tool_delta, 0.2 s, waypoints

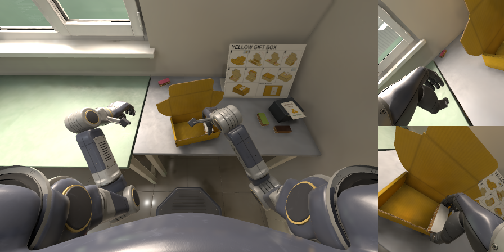R 87 536 340, 1 100 0, -14 0 99, 75, tips 15 2 124, 21 92 126, 4 92 125, -13 89 122, -28 89 109. L -280 518 367, 3 99 16, -17 17 -97, 32, tips 14 -24 124, 21 -70 125, 4 -71 125, -13 -71 122, -28 -73 109. Base. Head 0 58. Camera 645, 0 85 53, 100 0 0

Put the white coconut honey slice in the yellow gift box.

R550509499500501495485t500511500i500497500m500494500r501498500l500500500 L500500500500500500501t500500500i500500500m500500500r500500500l500500500 B500500500
